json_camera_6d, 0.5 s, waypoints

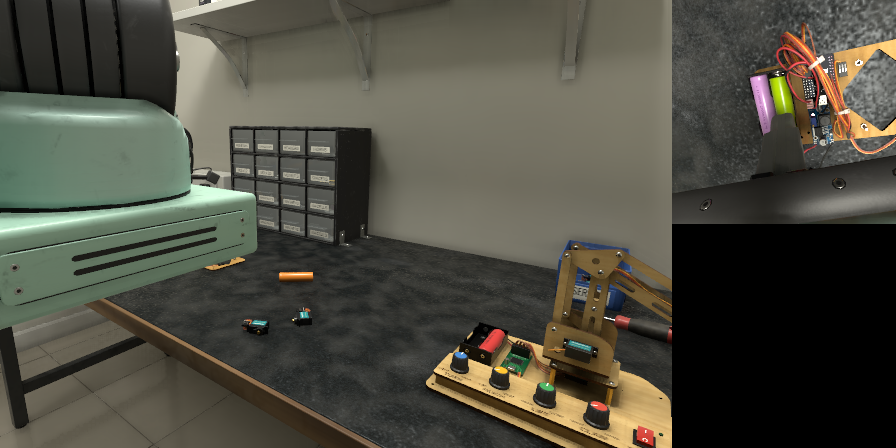R -343 36 891, -1 89 45, 81 27 -52, 0. Camera 1041, 2 -97 -22
{"arm": {"position": [-0.343, 0.036, 0.891], "rotation": [0.581, -0.367, 0.726, 0.814, 0.268, -0.516], "gripper": 0.000}}

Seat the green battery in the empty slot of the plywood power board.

{"arm": {"position": [-0.340, 0.023, 0.884], "rotation": [0.576, -0.372, 0.728, 0.818, 0.263, -0.512], "gripper": 0.038}}
